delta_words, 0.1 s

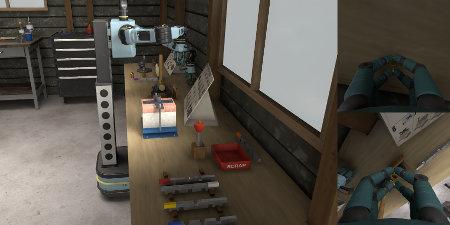R 80 433 1967, 0 100 1, -60 1 -80, 0, tips 19 -7 130, 19 8 131, -19 8 131, -19 -7 131. L 169 643 2235, 0 100 0, -36 0 93, 0, tips 19 6 130, 19 -9 131, -19 -8 130, -19 7 131. Base. Camera 677, 0 37 93, 100 0 0

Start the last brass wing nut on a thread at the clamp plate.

R right 0t500510495i500481490m500480489r500520489 L left 3 up 51 away 1 ccw 4t500489494i500519490m500518491r500482490 B500500500
